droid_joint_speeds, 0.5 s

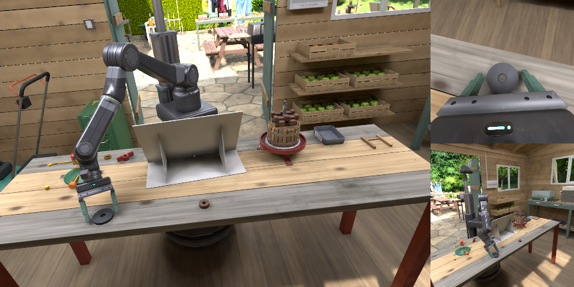R joints 57 72 53 46 38 98, 500 -571 18, 58 -8 -81, -13 -99 0, 87. Torso joints 511. Base. Camera 1309 -538 663, -76 42 -50, 52 85 -7

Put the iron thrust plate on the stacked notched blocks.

[0.00, 0.00, 0.00, 0.02, 0.00, -0.02, 0.67, 0.000, 0.000, 0.000, 0.000]
